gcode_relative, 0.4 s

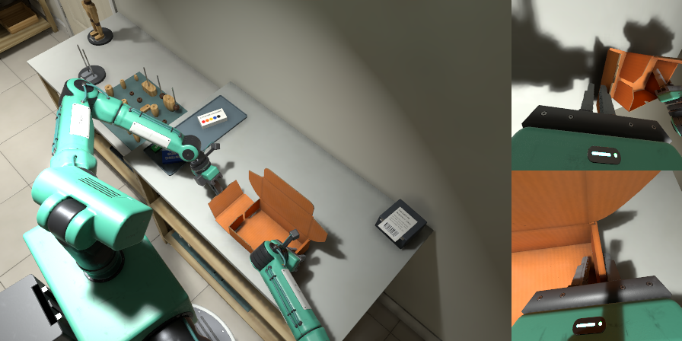R 550 -81 29, 64 -6 -76, 12 -98 18, 29. L 477 257 56, 14 -55 -82, 12 -82 57, 11. Base. Camera 88 -427 1380, 35 43 -83, 78 -62 0

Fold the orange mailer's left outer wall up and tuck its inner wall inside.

T1 G91 G1 X0.0 Y0.0 Z0.0 A0.0 B0.0 C0.0 S28.5
T2 G91 G1 X12.1 Y-34.5 Z26.3 A-3.5 B-8.9 C6.7 S65.0
